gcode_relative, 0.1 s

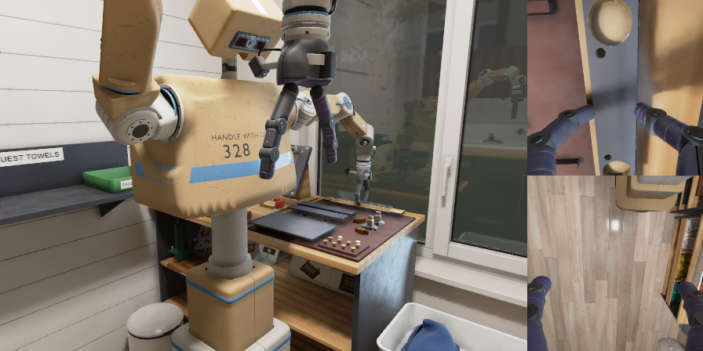R 404 -243 1242, 0 0 -100, 0 100 0, 126, tips 0 -74 146, 0 74 147. L 32 776 906, 0 0 -100, 0 100 0, 37, tips 0 27 145, 0 -27 146. Base. Camera 659 -624 1310, -64 75 -19, 76 65 0

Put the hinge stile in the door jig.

T2 G91 G1 X-0.3 Y-7.6 Z9.1 A-0.1 B0.0 C-0.6 S22.4
